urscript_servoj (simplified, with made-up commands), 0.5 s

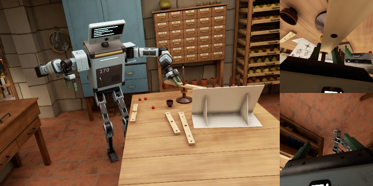R joints 11 88 27 135 99 -102 -65, 313 -394 1027, 0 0 -100, -94 -34 0, 110. L joints 105 64 -90 98 -131 61 64, 622 436 948, 61 21 -76, -32 95 1, 36. Torso joints 437. Base. Camera 2061 -545 1567, -86 37 -36, 43 90 -11
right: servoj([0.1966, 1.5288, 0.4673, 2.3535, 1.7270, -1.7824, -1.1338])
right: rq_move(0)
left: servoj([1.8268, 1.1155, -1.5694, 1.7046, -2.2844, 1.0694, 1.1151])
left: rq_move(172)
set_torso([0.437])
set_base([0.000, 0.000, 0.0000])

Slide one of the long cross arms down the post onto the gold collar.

right: servoj([0.1956, 1.5302, 0.4662, 2.3532, 1.7268, -1.7807, -1.1337])
left: servoj([1.7510, 1.0986, -1.5816, 1.6747, -2.3548, 1.0020, 1.1648])
left: rq_move(255)
set_base([0.000, 0.000, -0.0001])
